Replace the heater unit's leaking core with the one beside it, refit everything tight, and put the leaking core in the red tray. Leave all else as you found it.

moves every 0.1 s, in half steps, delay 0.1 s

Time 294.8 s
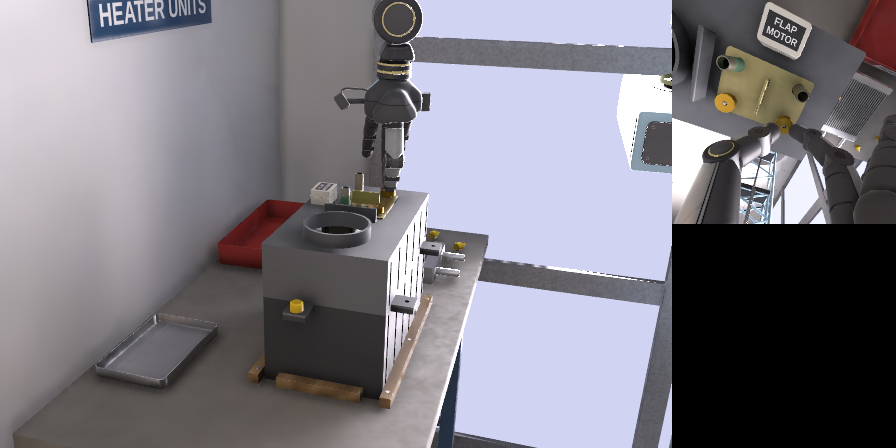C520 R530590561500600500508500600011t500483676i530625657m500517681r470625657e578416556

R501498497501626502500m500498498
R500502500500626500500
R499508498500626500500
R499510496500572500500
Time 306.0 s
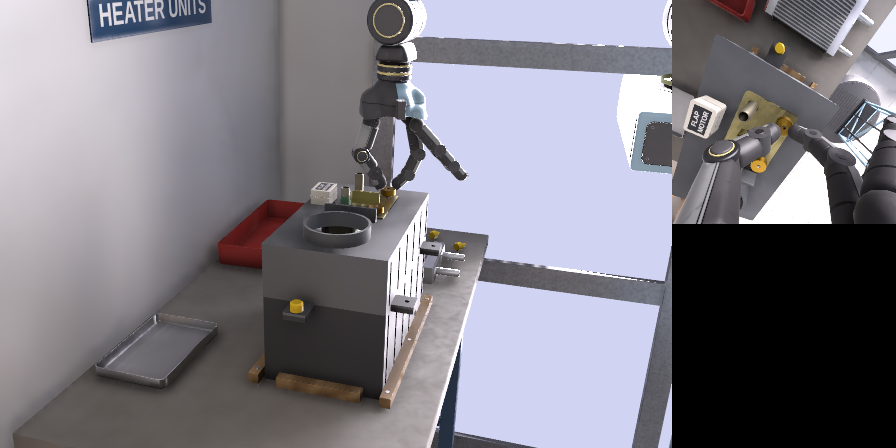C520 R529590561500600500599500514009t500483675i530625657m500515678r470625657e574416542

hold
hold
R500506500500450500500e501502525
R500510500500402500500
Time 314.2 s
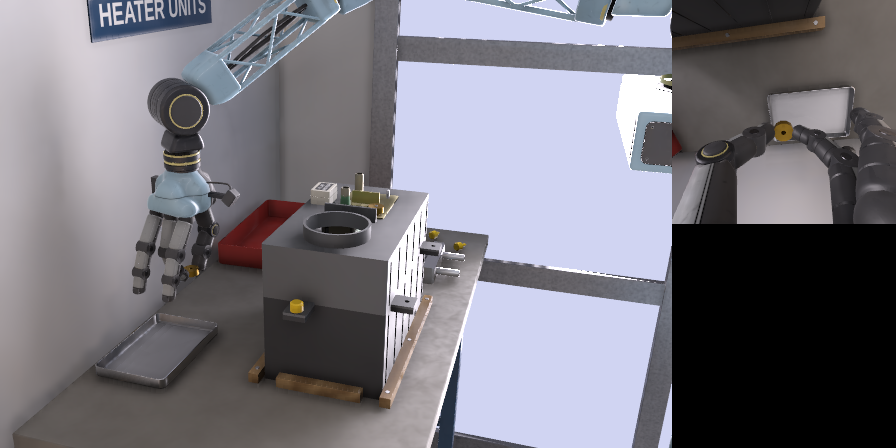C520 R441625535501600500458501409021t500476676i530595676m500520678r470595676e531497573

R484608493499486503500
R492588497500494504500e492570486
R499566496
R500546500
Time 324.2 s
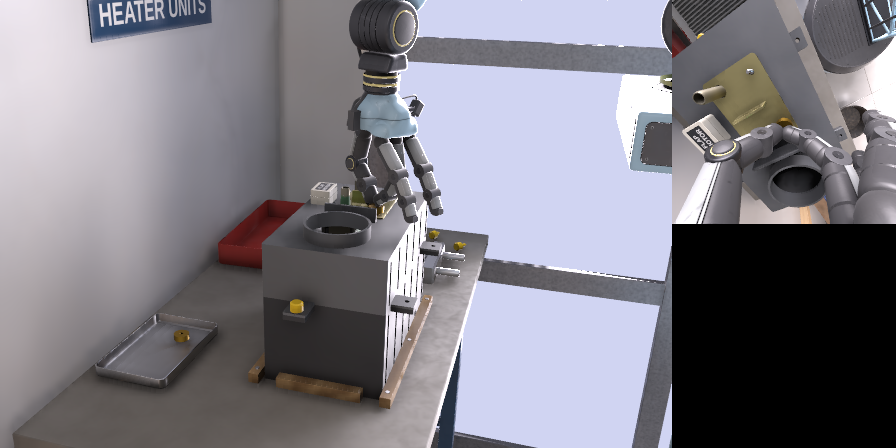C520 R523591540500600500564500423000t500487674i530607670m500507675r470608669e575427580

R499492498498604501500i500516489
R500496500499610503500i500514489r500514490
R501498502501612502500i500507494r500508494
R500500500500614500500i500505496m500501500
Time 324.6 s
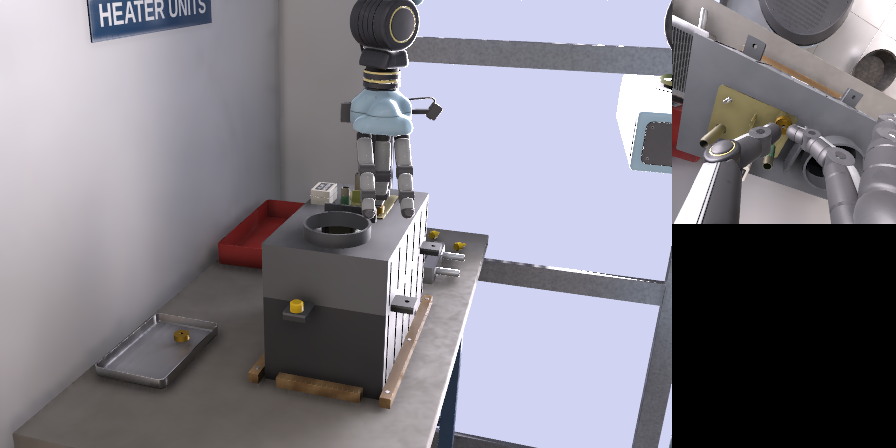C520 R523590540500600500498500400006t500484675i530620661m500514678r470622659e575423571

R497500499500616500500i500505496
R499498503500616500500
R500500500500616500500
R500504500501616502500
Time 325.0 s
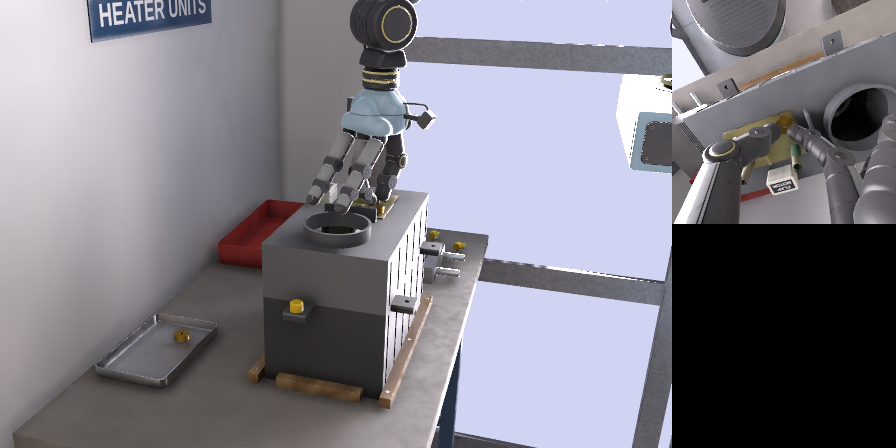C520 R523590540500600500426500433007t500484676i530624657m500514678r470623658e574419558

R498508501501590502500
R500512500500504500500
R502512499500420500500
R503508501500380500500
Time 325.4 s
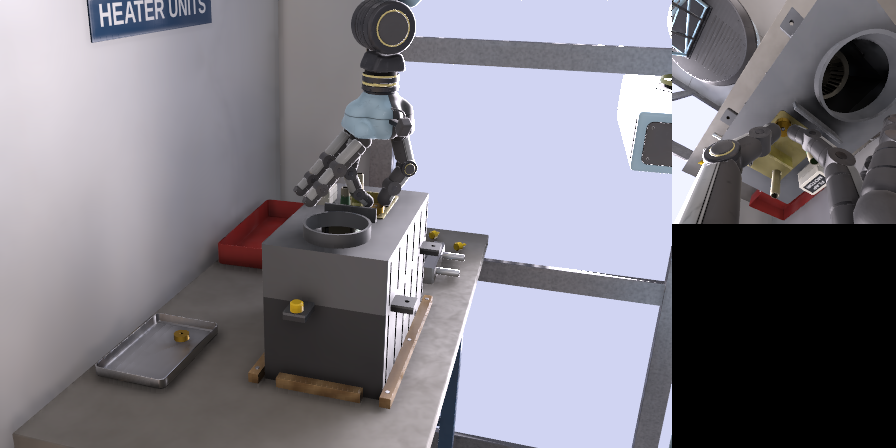C520 R522591539500600500408500462007t500484676i530625657m500514678r470623658e572418551

R503508501500376500500
R503508501501378497500e501522568
R501508502501380497500e500526571
R501508502501384497500t500499501m500500501
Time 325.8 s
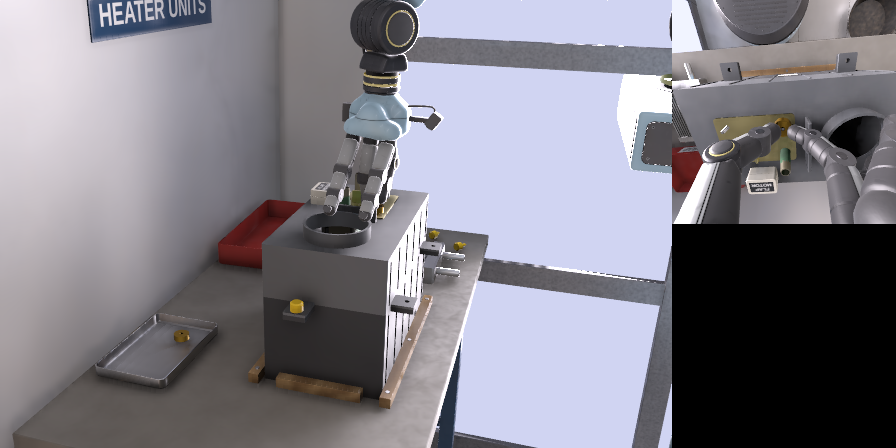C520 R522591539500600500468500405007t500484675i530625657m500514677r470623658e573421562

R501508502499386498500
R501506502500390500500
R501502502500392500500
R501498502502414499500
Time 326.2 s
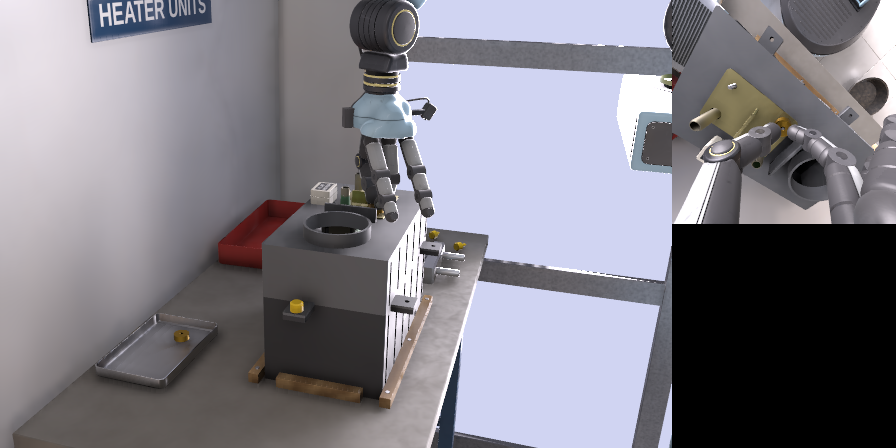C520 R523591539500600500543500410007t500484676i530625657m500514678r470623658e574425575

R499496503500486500500
R500492500500558500500m500500501
R499492498500598500500e499476455
R499494498500606500500m500499500
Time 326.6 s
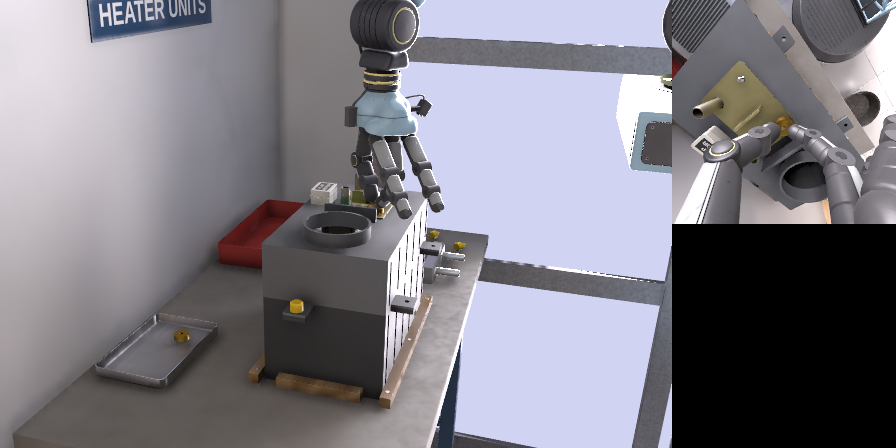C520 R523590539500600500541500409009t500483676i530625657m500515679r470623658e575425577

R501498502500606500500m500499499
R498498501501608502500
R499500498501610502500
R500500500501612502500
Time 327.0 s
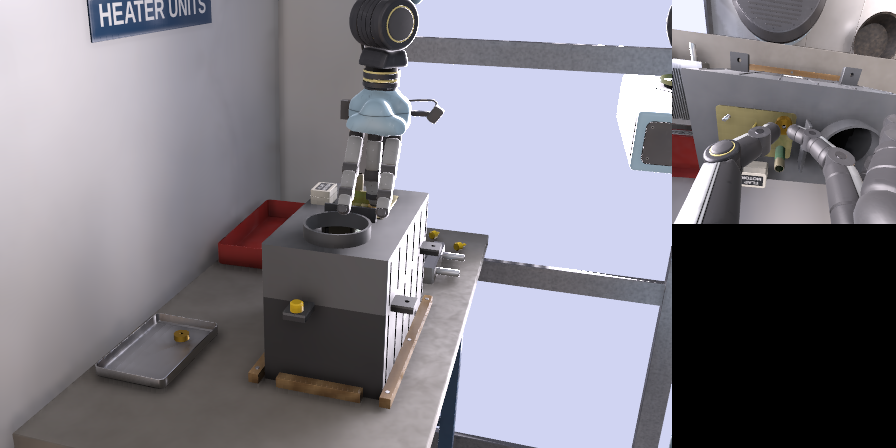C520 R522590539500600500467500406008t500483676i530625657m500514678r470623658e575421566

R501500502498612501500
R500502500498616501500
R498506501500616500500
R500510500500550500500
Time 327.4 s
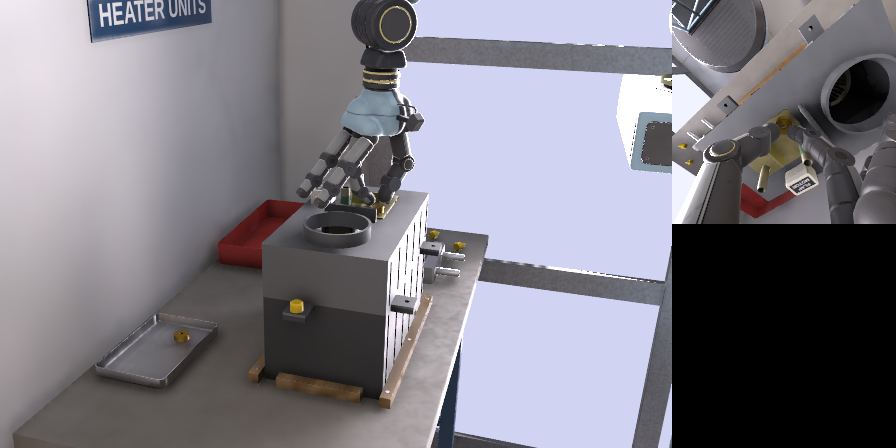C520 R522590540500600500409500459008t500483676i530625657m500514678r470623658e573418555

R500512500500456500500
R503512501500392500500m500502501
R503510501502376499500
R504510500502376499500m500503502e500522565
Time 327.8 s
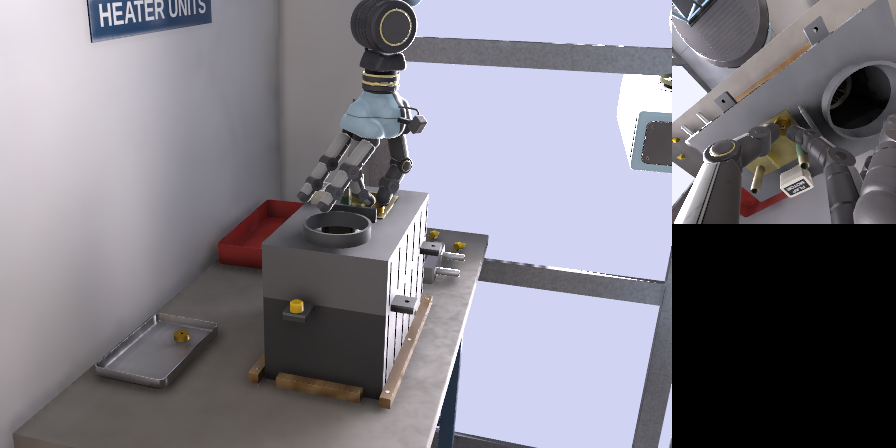C520 R522591539499600500424499435007t500483676i530625657m500513677r470623658e573419555

R504510500501378497500t500500499
R503510503501382497500t500501499m500504503
R503510503501386497500m500504503
R503510501502390499500m500504503
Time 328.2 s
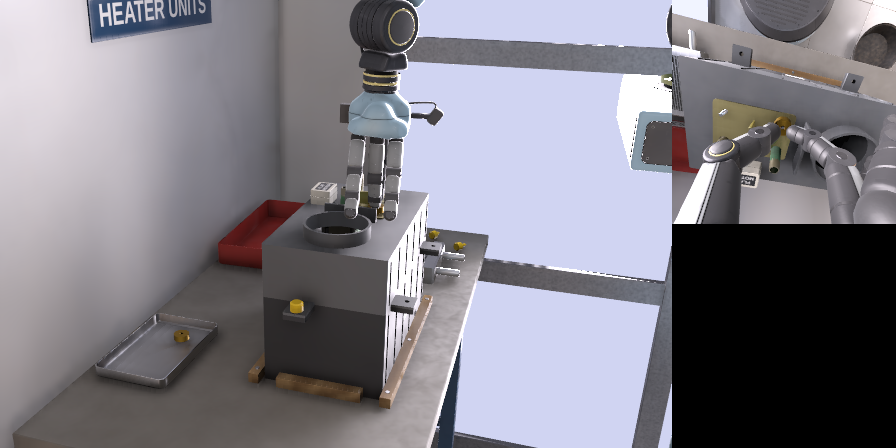C520 R522591539500600500496500400006t500483676i530625657m500513676r470623658e574422568

R501508504502392499500
R501504504502394499500m500506504
R501500504502438499500e505518539
R501496502500516500500m500506504
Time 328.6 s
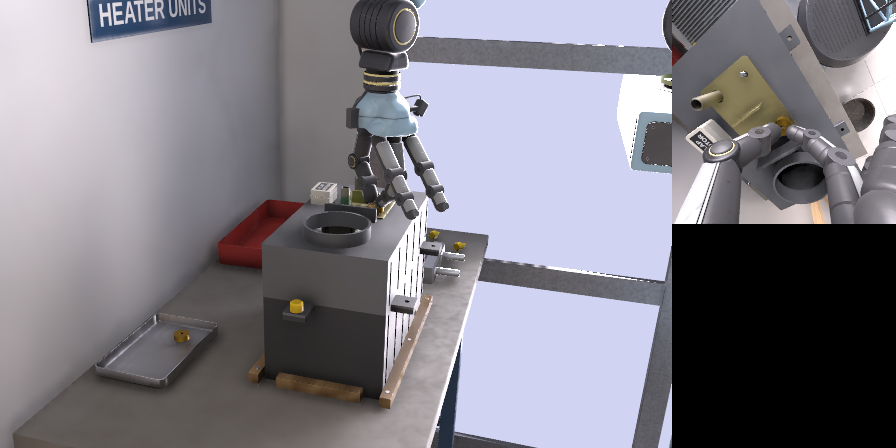C520 R523590539500600500563500422006t500484675i530625657m500513677r470623658e575426579

R500496500500578500500
R499496498500602500500
R497498499501606502500m500500499
R499498503501608502500m500497498
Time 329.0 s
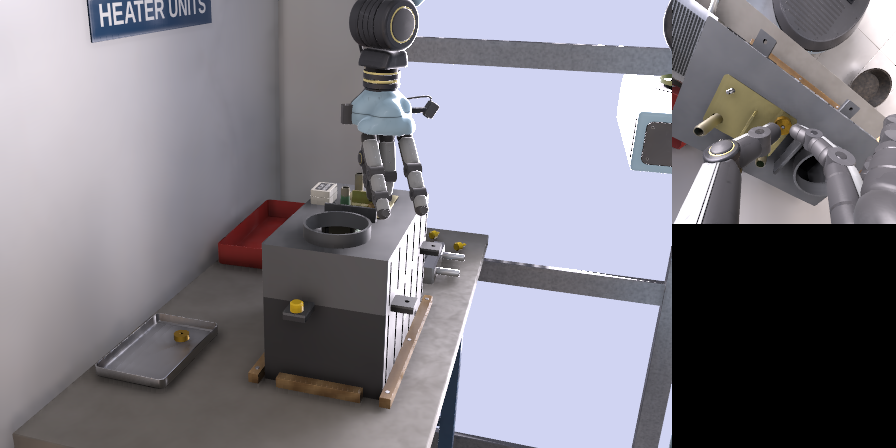C520 R523590539500600500516500401012t500484675i530625657m500518681r470623658e575424574

R500498500500608500500m500497498
R500498500500610500500
R500498500500612500500
R500500500501614502500
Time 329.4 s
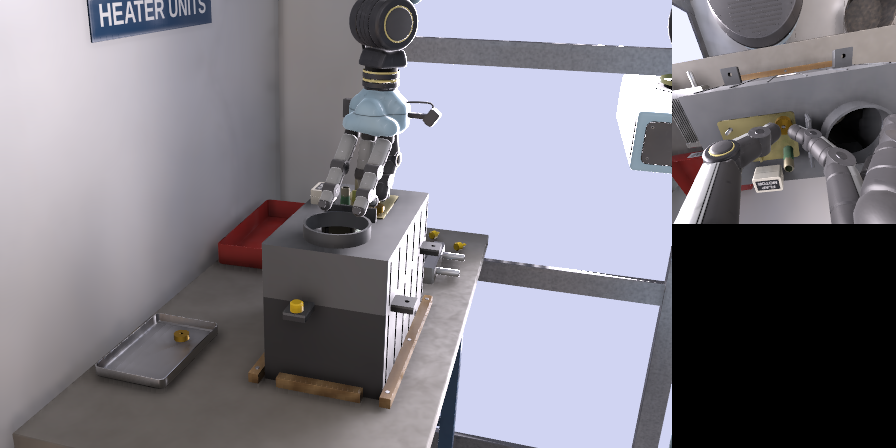C520 R522590540500600500443500418009t500484675i530625657m500515679r470623658e574420562

R500504500501616502500
R498508501501598502500
R500512500500514500500
R502512499499428498500
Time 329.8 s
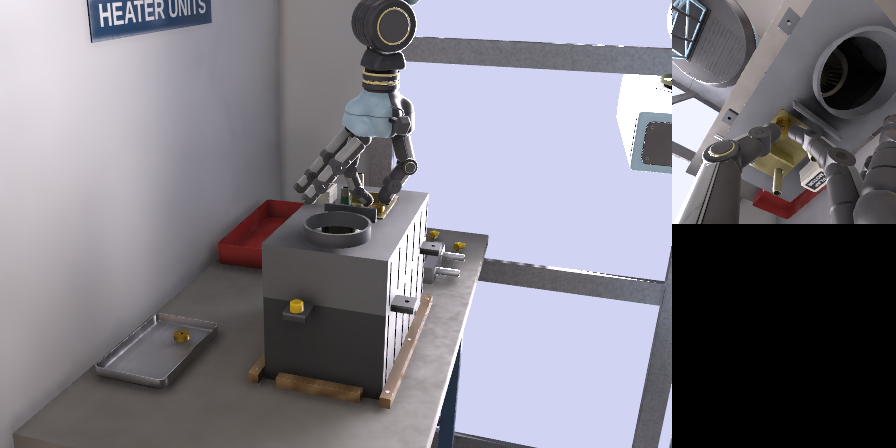C520 R522591540500600500403500476009t500484675i530625657m500515679r470623658e573418551

R503508501499382498500
R503508501500376500500t500499501m500499500e501520568
R503508501502376499500
R503508501501380497500
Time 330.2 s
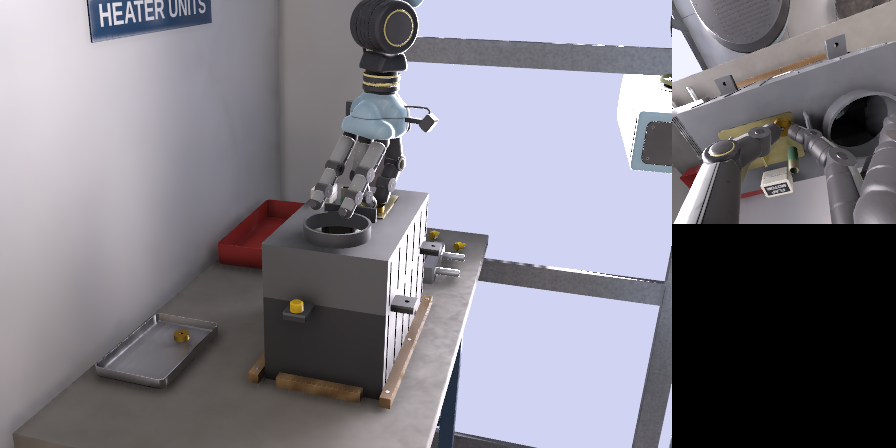C520 R522591539500600500447500415008t500484675i530625657m500515678r470623658e573420560

R501508502501384497500
R501510502499388498500
R501508504499392498500
R501504504499394498500m500498500
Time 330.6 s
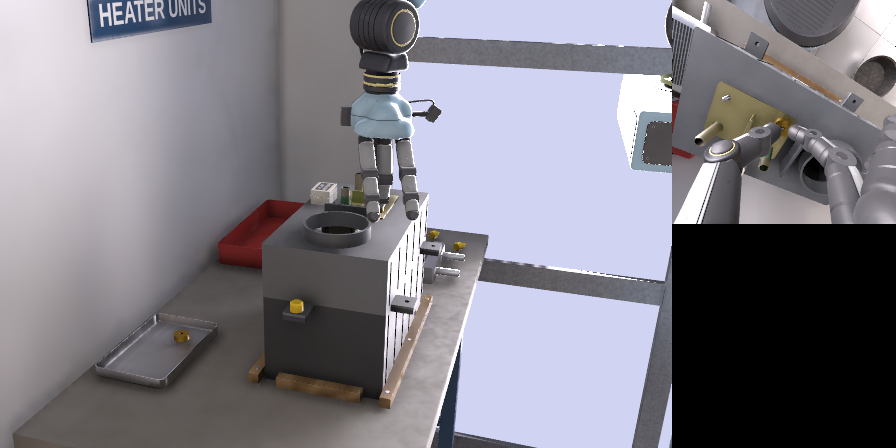C520 R523591539500600500523500403008t500484676i530625657m500515678r470623658e574424572

R501500502500400500500e508528559
R499500503500432500500t500498501m500498500
R499500503500470500500
hold
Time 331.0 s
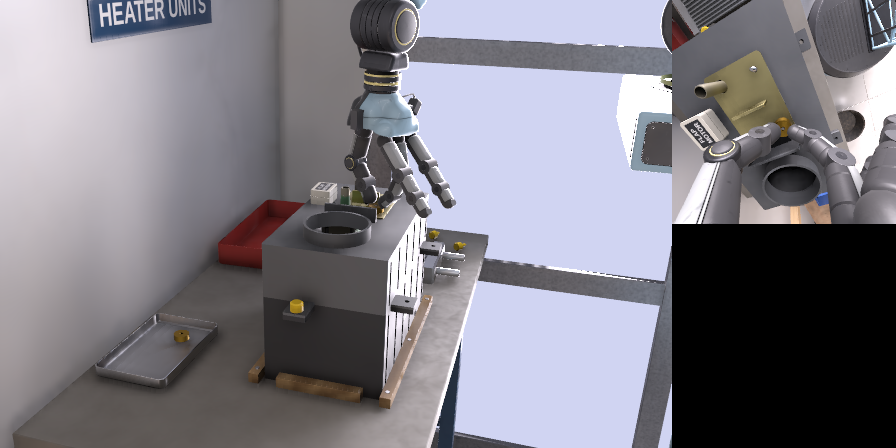C520 R523590540500600500571500430009t500483676i530625657m500515678r470623658e576428582

Rt500499500
Rt500501500
R500500500500518500500m500498500
R497496499500556500500
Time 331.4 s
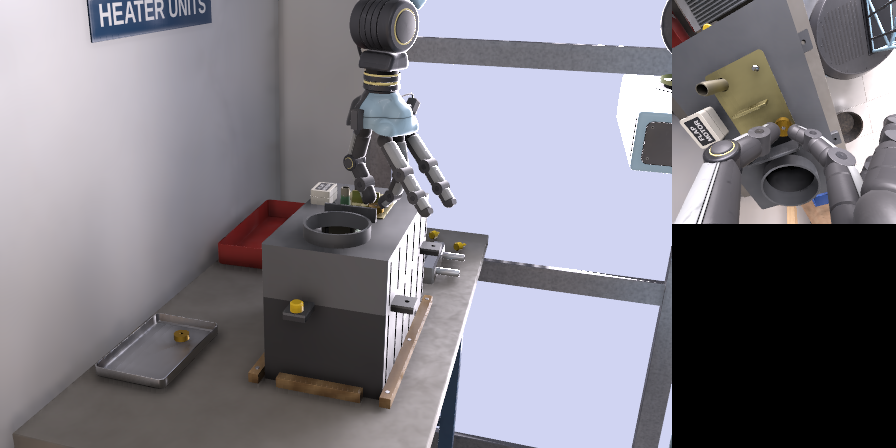C520 R523590540500600500571500430009t500483676i530625657m500515678r470623658e576429583

R497492497501590502500
R497492497501604502500m500498499
R500496500500606500500
R501500502500606500500m500500499
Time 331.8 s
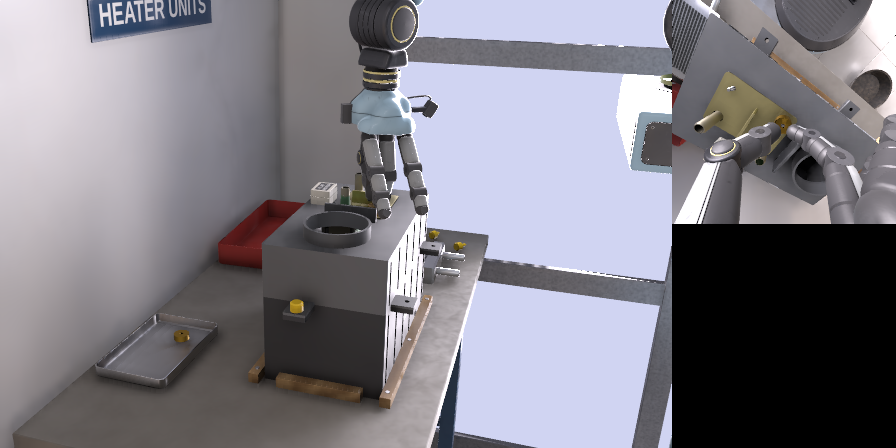C520 R522589539500600500518500402007t500484676i530625657m500513678r470623658e575424574

R498500501501608502500m500501500
R500498500501610502500
R500498500498612501500
R501500502498614501500
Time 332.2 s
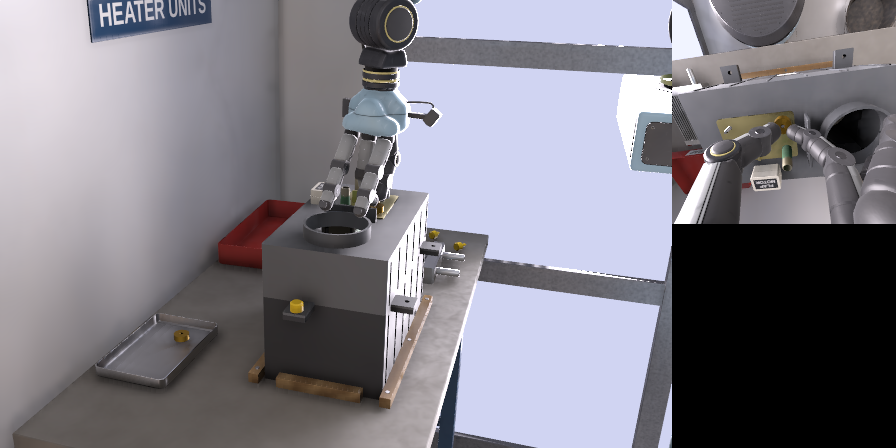C520 R522589539500600500444500417007t500484676i530625657m500514678r470623658e574420562

R501504502500618500500
R500508500500604500500
R502512499500522500500
R500512500500434500500e494514533
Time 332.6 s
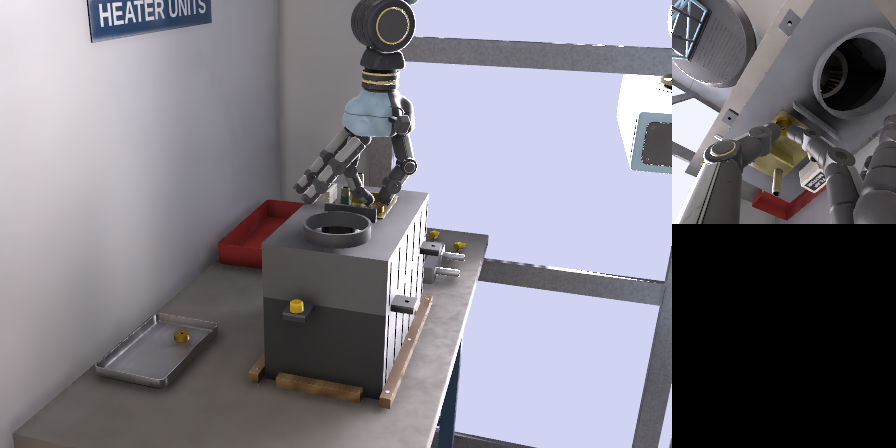C520 R522590539500600500403500477007t500484676i530625657m500513677r470623658e573418552

R503512501502384499500m500502501e498518559
R503510501502374499500e498520565
R503510501501378497500m500503502e499522563
R501510502501382497500t500499500e498524561
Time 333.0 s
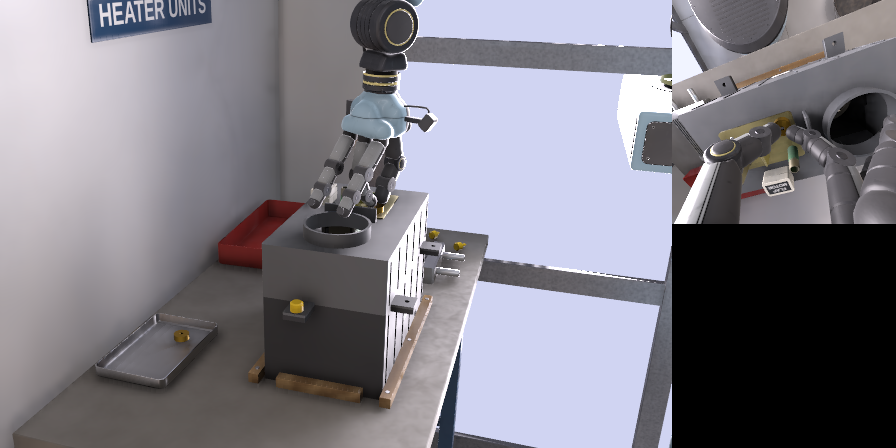C520 R522591539499600500445500417006t500484676i530625657m500513676r470623658e573420560

R501510502501386497500t500499499m500504503
R501510502499388498500
R501510502499392498500m500504504
R501506504502394499500m500505504
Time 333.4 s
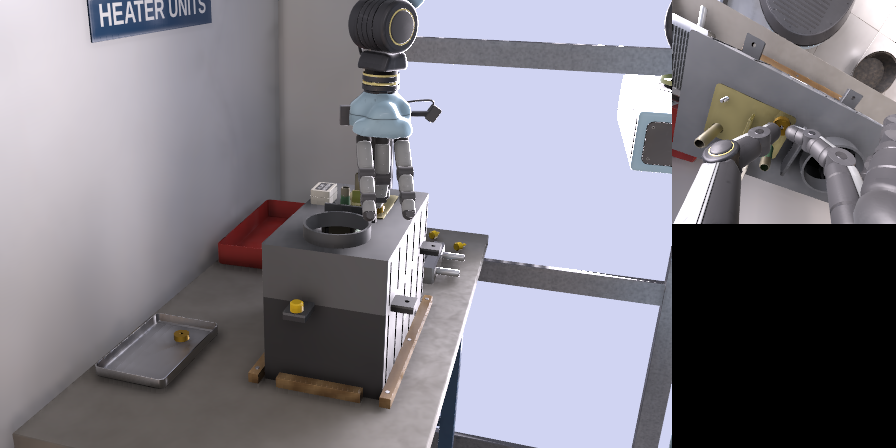C520 R522591539500600499519499402006t500483675i530625657m500512676r470623658e574424572

R501502504503396501500m500506504
R499500503500452500500t500500501m500506504
R499496503500532500500e502494488
R500496500501586502500m500506503
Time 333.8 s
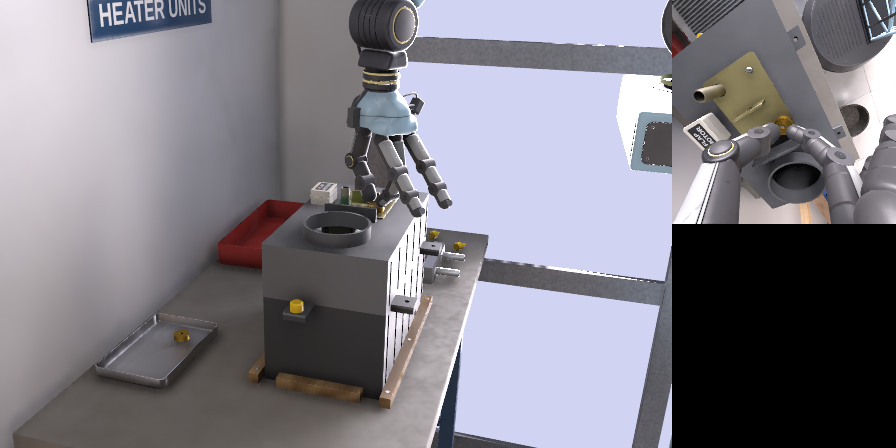C520 R522590539500600499561499421008t500483676i530625657m500514679r470623658e576427581

R499496498501602502500
R500496500500606500500m500499499
R499498503500608500500m500497498
R500500500501608502500m500496498
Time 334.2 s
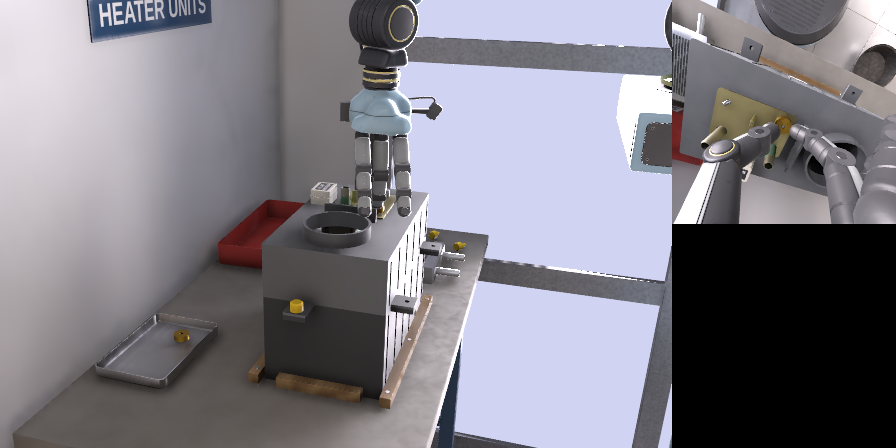C520 R522589539500600500494500400012t500483676i530625657m500517680r470623658e575423571

R499500498501610502500
R501498502500614500500m500499499
R501500502500616500500
R501504502500618500500
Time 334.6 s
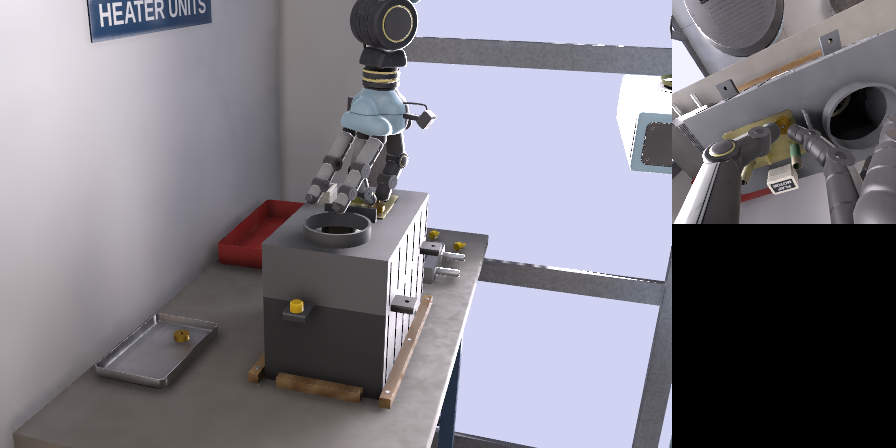C520 R522589540500600500424500435009t500483676i530625657m500515678r470623658e574419559

R500508500501582502500
R500512500500494500500
R500512500500414500500e493516548
R503512501499378498500
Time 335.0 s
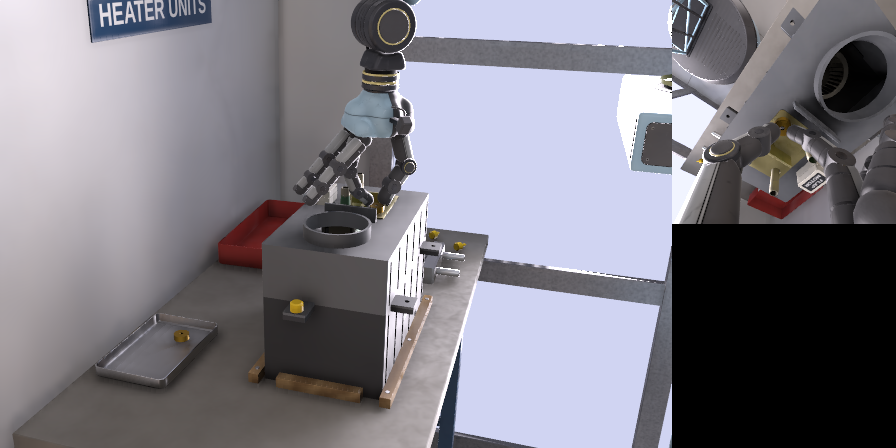C520 R522591539500600500408500460007t500483676i530625657m500513677r470623658e573418552

R504510500501376497500
R504510499501380497500m500502502
R504510499501384497500t500501499
R503510501501388497500m500503503
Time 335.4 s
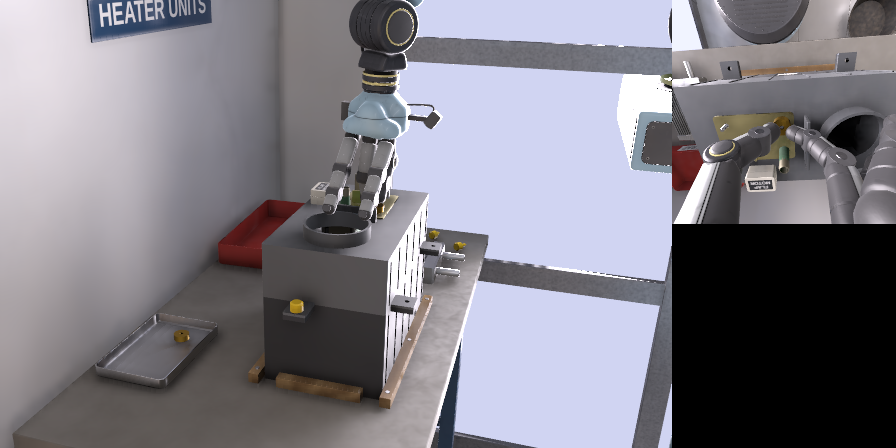C520 R522591539500600500468500405007t500483676i530625657m500513676r470623658e573421564

R503510503501390497500
R501508504501392497500m500504504e502532566
R501504504501394497500m500505504
R500502504500408500500
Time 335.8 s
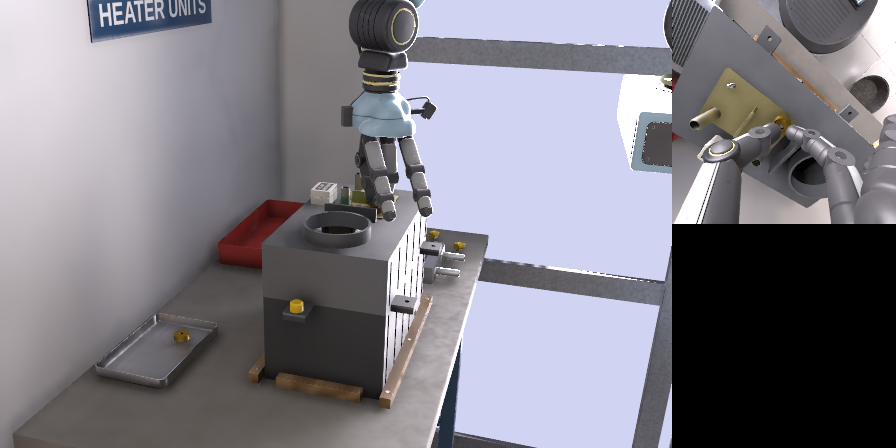C520 R522590539500600500541500409005t500484675i530625657m500512677r470623658e575425576

R499500503500476500500m500505503
R501496502501550502500t500499501m500505503
R500496500501594502500
R499496498501604502500
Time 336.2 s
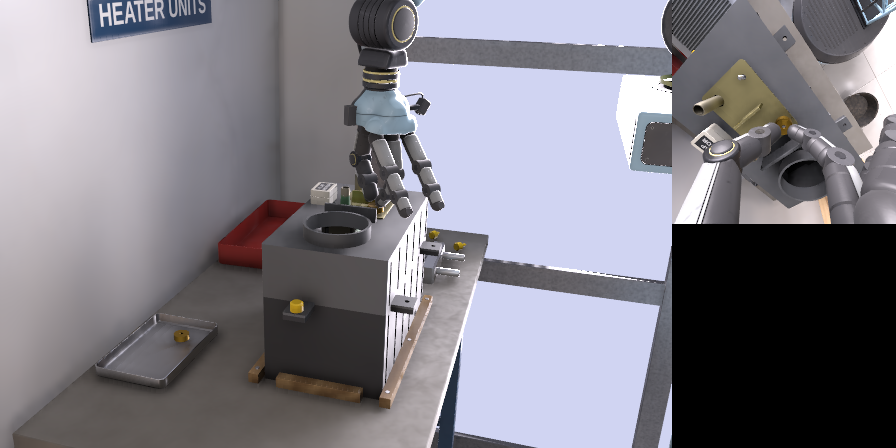C520 R522590539500600500543500410010t500483676i530625657m500516680r470623658e576426579

R498498501500606500500m500498498
R501498502500608500500
R501498502500610500500m500497498
R500498500500612500500
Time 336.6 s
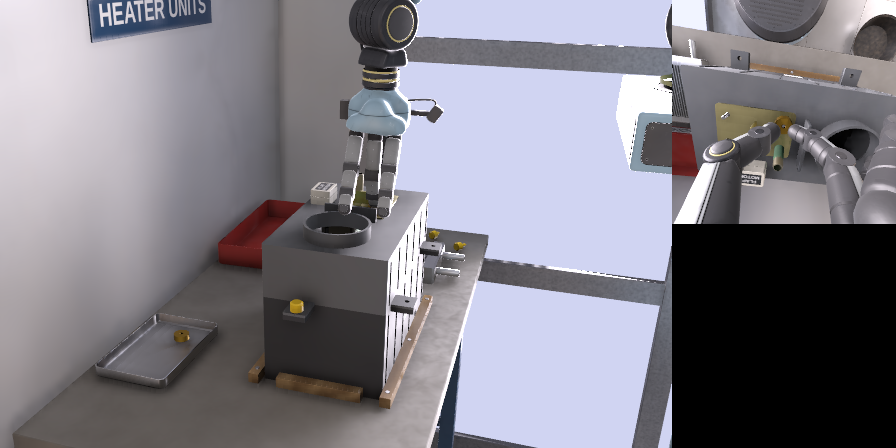C520 R522589539500600500469500405009t500483676i530625657m500515679r470623658e575421567

R500500500500614500500e495486448
R500504500501616502500
R501506502501616502500
R500508500500558500500
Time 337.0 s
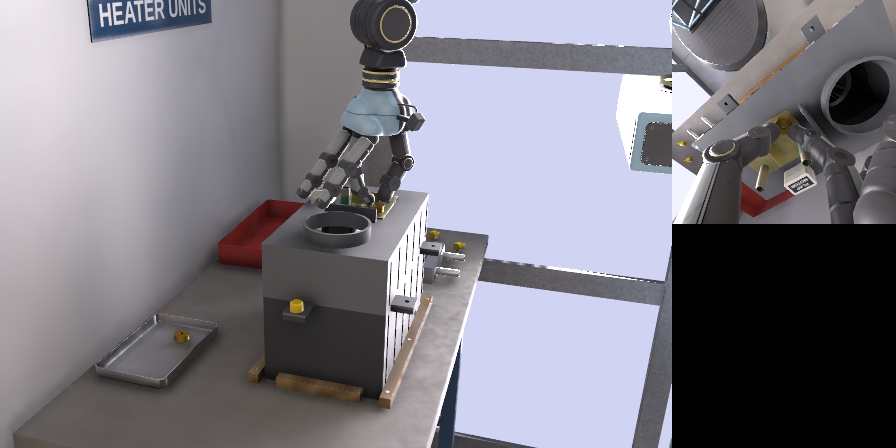C520 R522590540500600500410500457009t500483676i530625657m500515678r470623658e574418556

R500512500500466500500
R501512502500400500500
R504512500501380497500
R504510499501380497500m500502502
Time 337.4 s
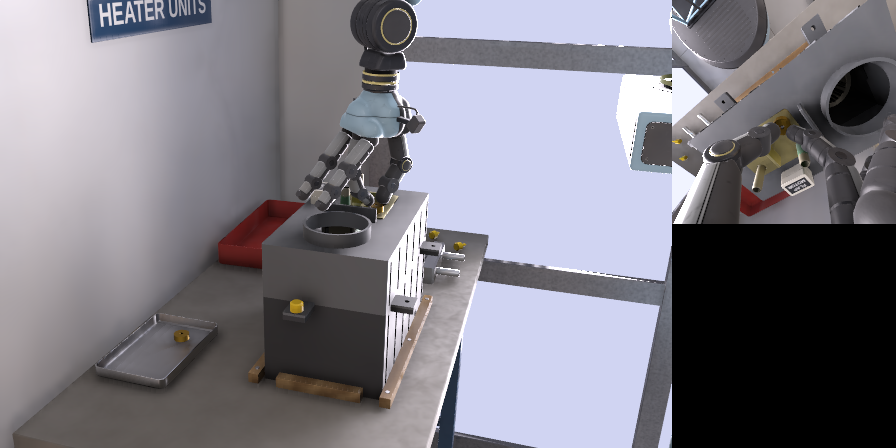C520 R522590540499600500422499437007t500483676i530625657m500513677r470623658e573419556

R504510500501384497500e499524567
R504510500501386497500t500501499m500503502
R503512503501388497500m500504502
R503512501501390497500m500504503
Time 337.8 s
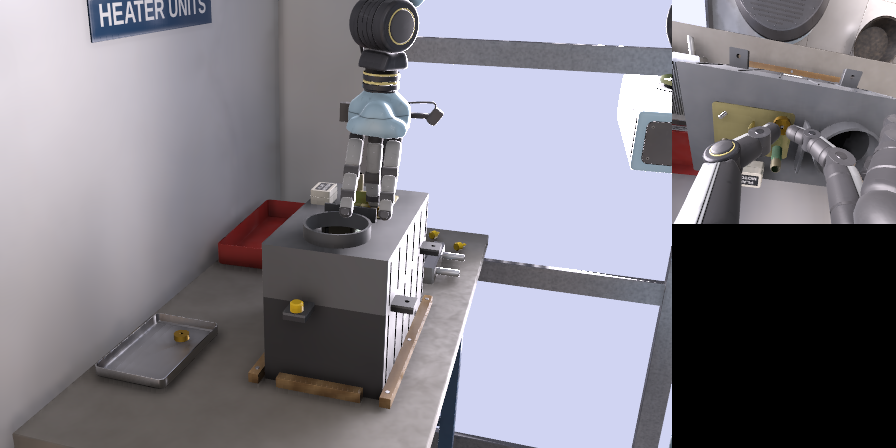C520 R522590539500600500491500400006t500483676i530625657m500513677r470623658e574422568

R501508504501392497500
R501504504502394499500m500505504
R500500504502420499500t500499501
R501498504500492500500m500505503e504502509
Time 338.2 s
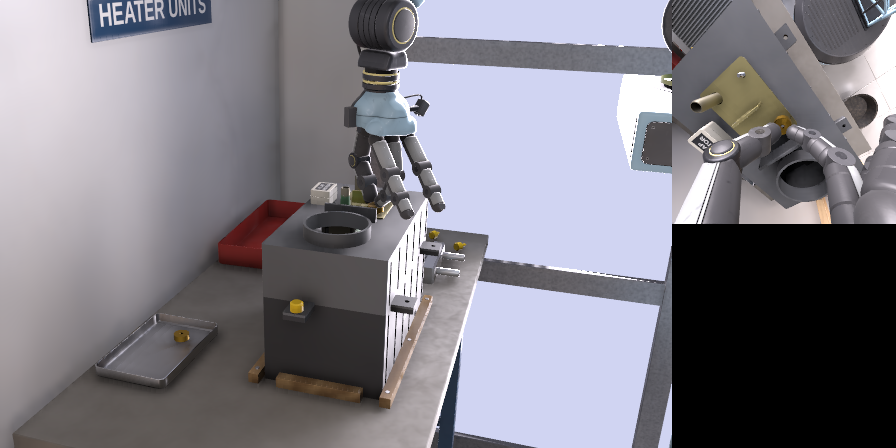C520 R522590539500600500559500419007t500484675i530625657m500514678r470623658e575427579

R501496502500562500500e500484474
R500496500501598502500
R499496498501606502500m500502501
R498498501501606502500m500498499
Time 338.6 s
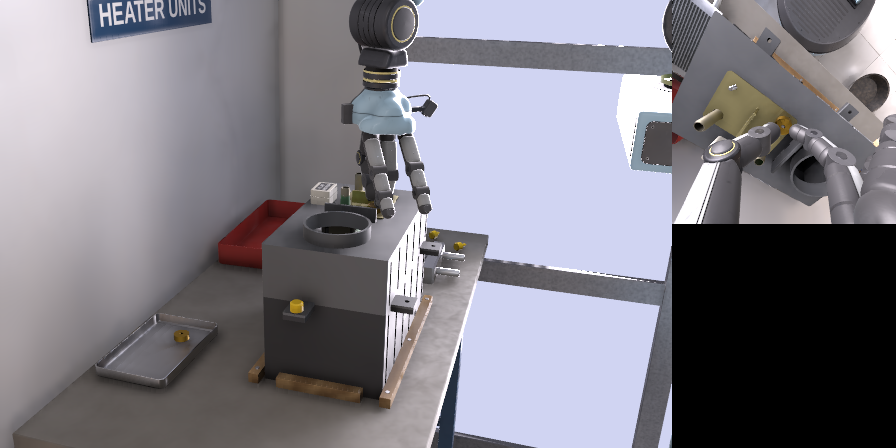C520 R522589539500600500522500402012t500483676i530625657m500518680r470623658e576425576

R501498502500608500500m500497498
R500498500500610500500
R500498500500612500500
R501500502500614500500
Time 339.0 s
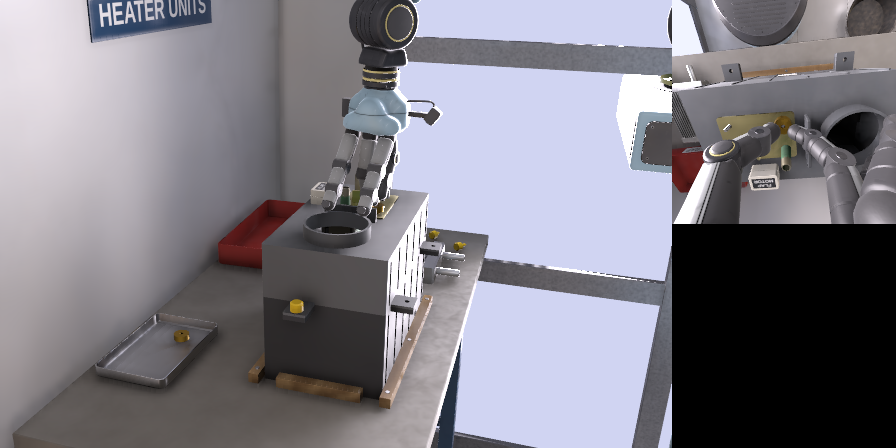C520 R522589539500600500448500415009t500483676i530625657m500515678r470623658e575420564

R501504502501616502500
R500508500501616502500
R500506500501582502500
R500502500500536500500
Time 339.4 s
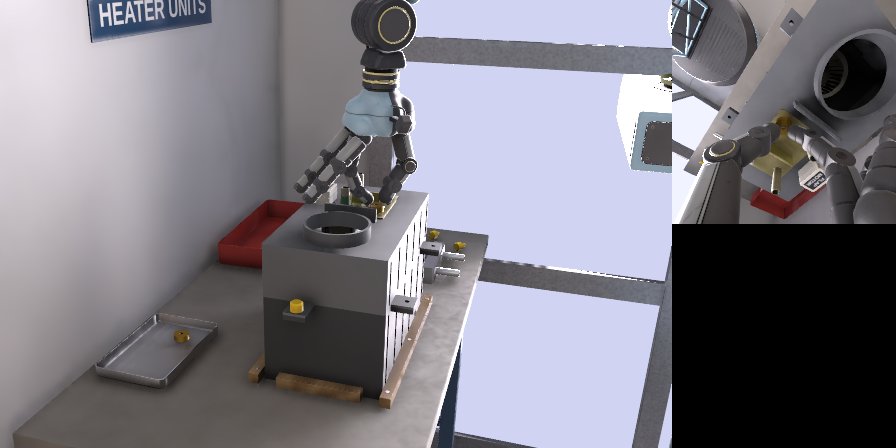C520 R522590539500600500402500479009t500483676i530625657m500515678r470623658e573418552

R501500502
hold
hold
R500506500500450500500e500508532
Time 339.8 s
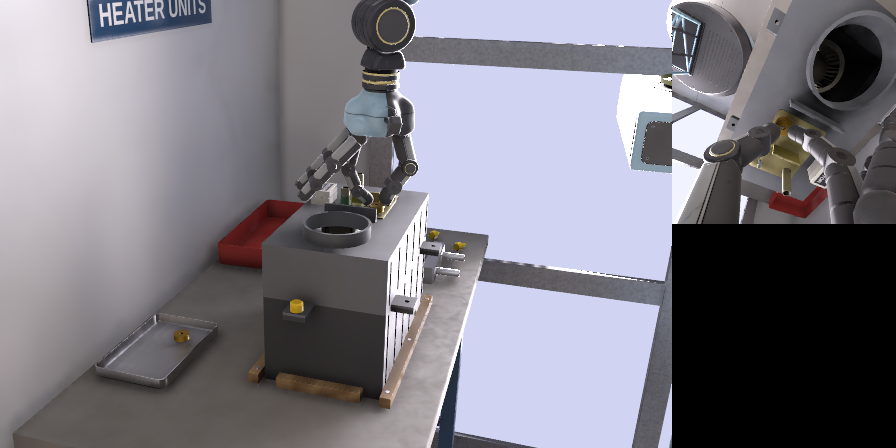C520 R522590540500600500401500486009t500483676i530625657m500515678r470623658e572418550

R500510500500402500500
R501510502499378498500
R501508502499380498500
R500508500499384498500
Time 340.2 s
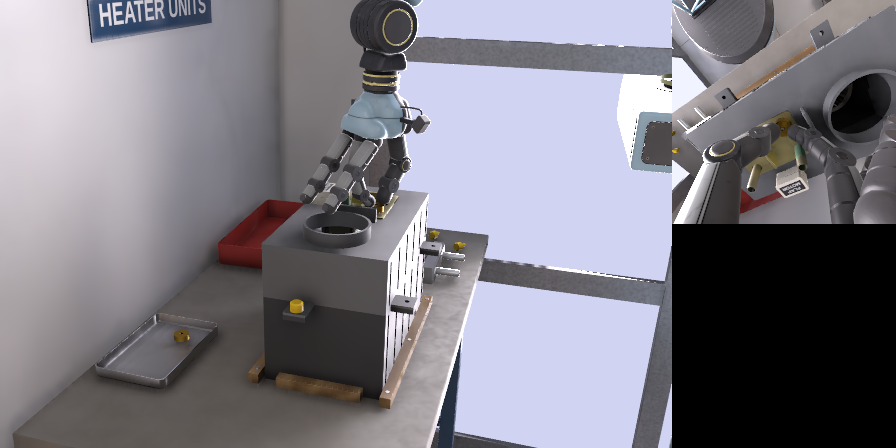C520 R522591539500600500429500430008t500483676i530625657m500515678r470623658e573420558

R501508502500388500500
R500508500500390500500t500501499
R500508500502392499500m500500501
R498508501502394499500e500530560
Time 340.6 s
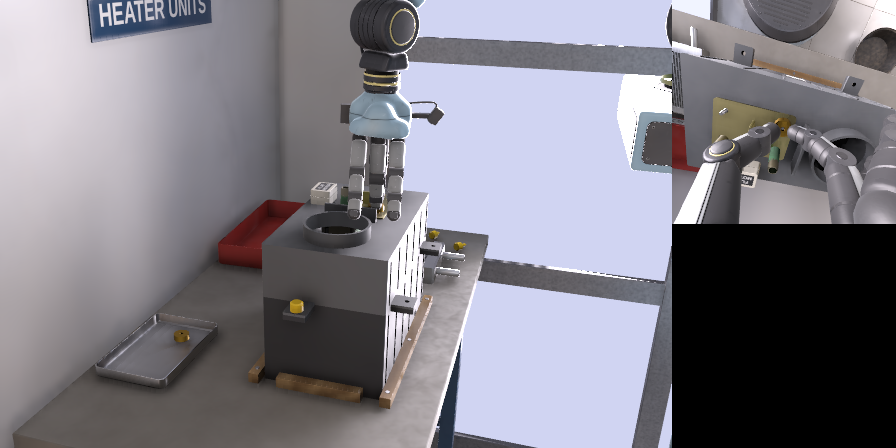C520 R523591539500600500499500400008t500483676i530625657m500514677r470623658e574423570

R498504501499396498500e503530563
R499500503499400498500
R499498503500444500500m500500501
R501494502500520500500t500500501
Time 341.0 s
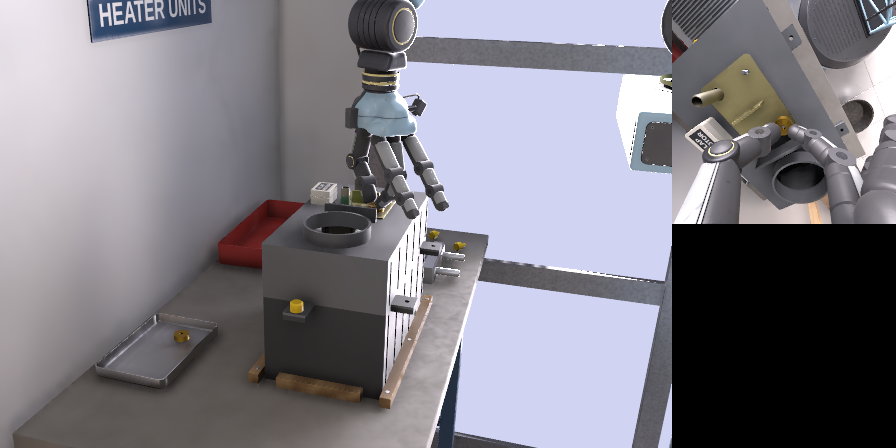C520 R522590539500600500564500423009t500484675i530625657m500515678r470623658e575428581

R502492499500582500500e502476461
R499494498501604502500e498472447
R500496500501606502500
R501498502500608500500
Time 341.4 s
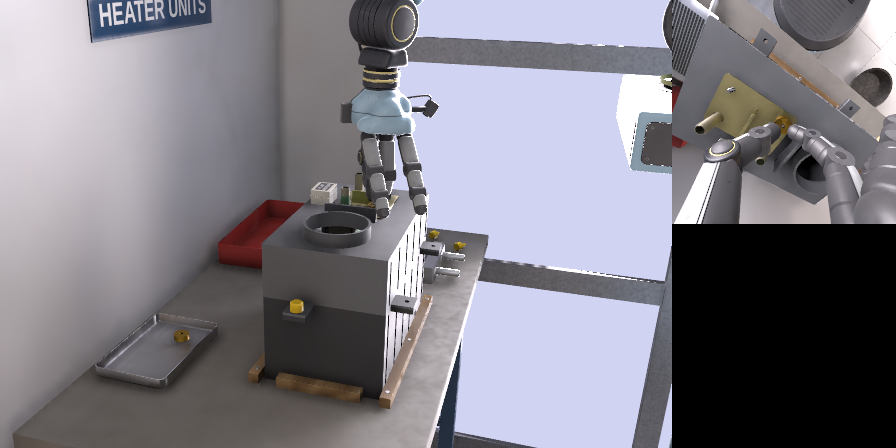C520 R522589539500600500517500401008t500483676i530625657m500515679r470623658e576425576

R501498502500610500500
R500500500500610500500
R500500500501612502500
R501500502500614500500
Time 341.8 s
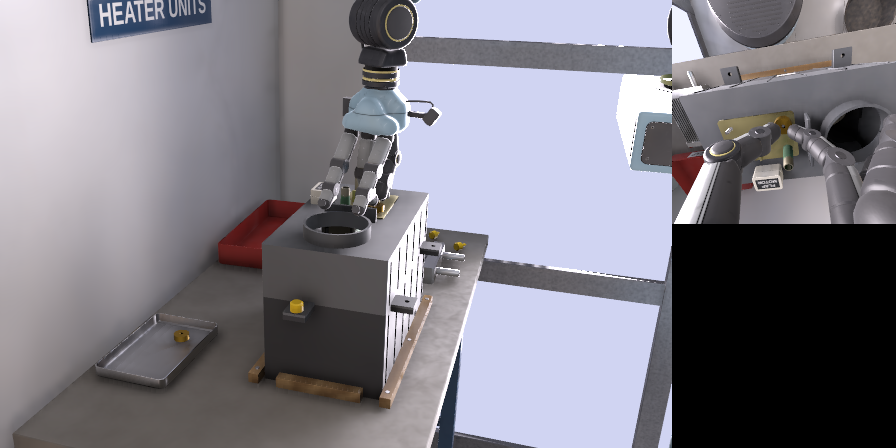C520 R522589539500600500443500418008t500483676i530625657m500515679r470623658e575420564

R501504502498616501500
R501508502499598503500
R500512500501514502500
R501512497502428499500
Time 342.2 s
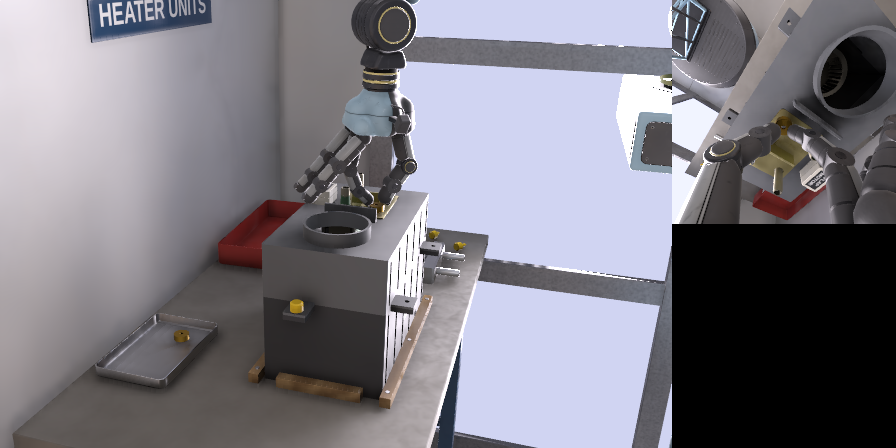C520 R522590540500600500403500476008t500483676i530625657m500515679r470623658e573418553

R500510500501384497500m500500499
R502508499501380497500
R502508499499382498500e501524568
R500508500499384498500e502526570
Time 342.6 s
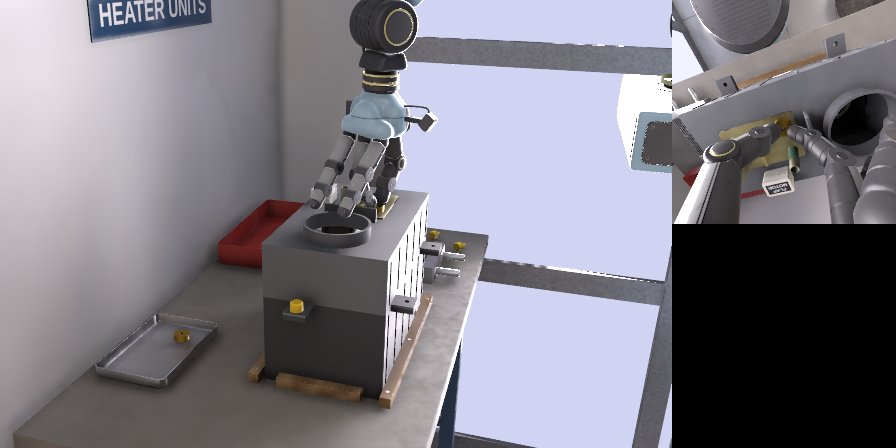C520 R522591539500600501445500417008t500483676i530625657m500514677r470623658e573420560

R501508502499386498500m500500501e501528568
R500508500500390500500t500499500m500500501e501528562
R498508501500392500500e501528562
R498504501500396500500e504528559
